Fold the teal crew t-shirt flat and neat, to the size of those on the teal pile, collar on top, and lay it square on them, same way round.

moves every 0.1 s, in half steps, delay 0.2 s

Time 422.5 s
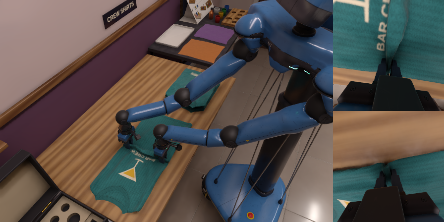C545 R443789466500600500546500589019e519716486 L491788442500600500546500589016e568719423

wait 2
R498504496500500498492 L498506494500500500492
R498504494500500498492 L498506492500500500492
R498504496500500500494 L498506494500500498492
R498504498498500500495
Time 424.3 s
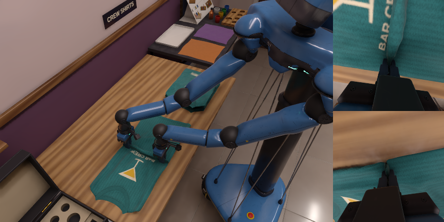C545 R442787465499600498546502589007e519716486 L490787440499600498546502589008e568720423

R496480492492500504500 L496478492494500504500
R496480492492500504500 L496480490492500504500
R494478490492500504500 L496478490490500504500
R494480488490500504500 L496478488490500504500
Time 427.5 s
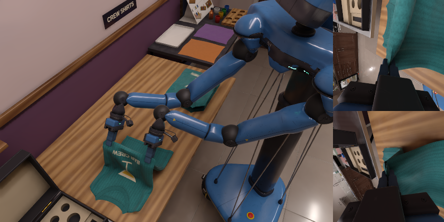C545 R427747436470576442535565568007e521719488 L476747411470576443535564568007e568719425

R496484490494500504500 L496486488494500502500
R496486492496500502500 L496488490494500502500
hold
R500496498498500500500
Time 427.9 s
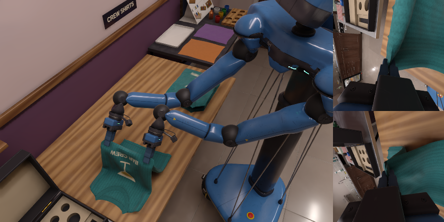C545 R426744434468573439533569565007e521718487 L474744409469573439534569565007e568719425

hold
hold
hold
hold
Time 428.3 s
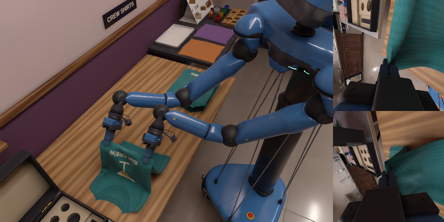C545 R426743433468572438533569564007e520718487 L474743408468572438533570564007e568719425

hold
R498494496498500502500 L498492496498500502500
R496488490496500504500 L496486490496500502500
R496482488494500504500 L496484488496500502500
R494482488494500502500 L494482486494500504500
R492480486494500502500 L494478484494500504500
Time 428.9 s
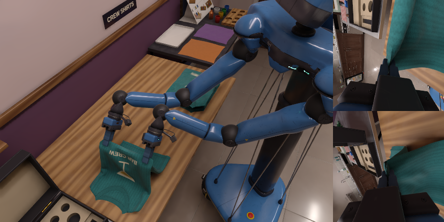C545 R425741432467571437532571563007e520717487 L473741407468571437533571563007e568718424

R494478484494500504500 L494478484494500504500
R494476482492500504500 L492476482492500504500
R492474480492500504500 L492474482492500504500
R492474480492500504500 L492474482492500504500
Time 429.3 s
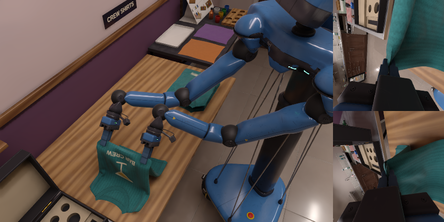C545 R424737429466567434531574560007e519716486 L472737404466567434531574560007e567718424

R492474480492500504500 L492474480490500504500
R492472478490500506500 L492472478490500504500
R492468478490500506500 L492470478490500506500
R492468478490500504500 L492470478490500506500
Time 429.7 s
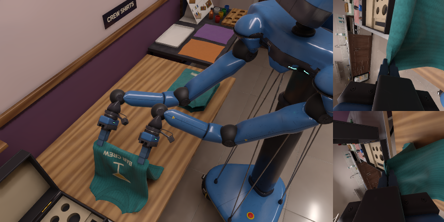C545 R422732424464563431529578555007e518714485 L470732399464562430529578555007e566717423

R490468478490500506500 L492470476490500504500
R492470478490500506500 L490468476492500504500
R492468478492500504500 L490468478492500506500
R492468478492500504500 L492470478490500506500
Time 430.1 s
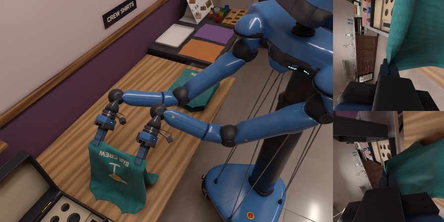C545 R420725419462556426526583549007e517711483 L468725394462556426526583549007e565716422

R492470478490500506500 L494470478490500504500
R494470478490500506500 L494470478492500504500
R494470478492500504500 L494470478492500504500
R496472478492500504500 L496472480492500504500
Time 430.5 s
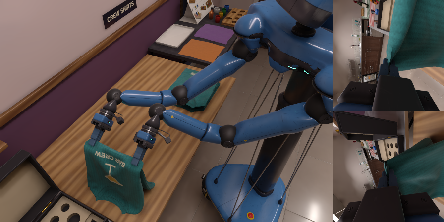C545 R417719414460549423523587544007e515709482 L466719389460550423523587544007e564715420

R496474480492500504500 L496474482492500504500
R496474482494500504500 L496476482492500504500
R496476484494500504500 L496476482494500504500
R498478484494500502500 L498476484494500504500
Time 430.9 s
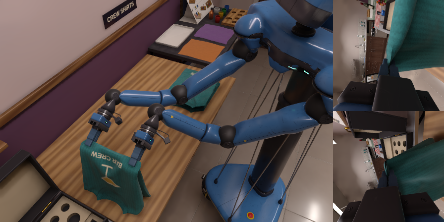C545 R416713409459544420520590539007e514706480 L464713385459544420521590539007e563714419

R498480486494500502500 L498478486494500504500
R498482488494500504500 L498482486494500504500
R500484490 L498486488
R500490494498500502500 L500492496
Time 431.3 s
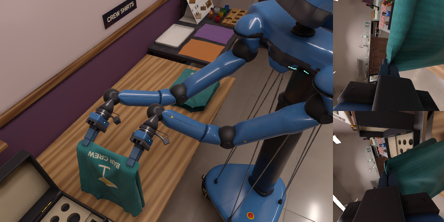C545 R415708406458540418518592535007e514704478 L463708381458539418518592535007e562713418

R500496498 L502496500498500500500
hold
hold
hold
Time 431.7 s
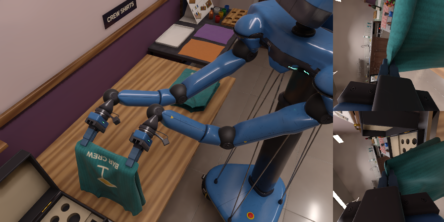C545 R415706404457538418517593534007e513703478 L463706379457538418517593533007e562713417

L500498500
R502498500
hold
hold
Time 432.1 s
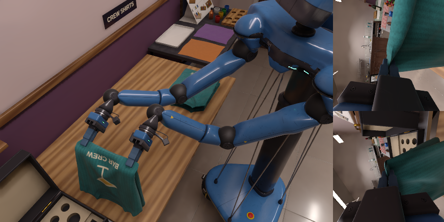C545 R415706404457538418517593534007e513703478 L463706379457537418518593533007e562713417

hold
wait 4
R504494504 L504496502
R506490506498502500500 L504492502
R506488506 L504488504500502500500
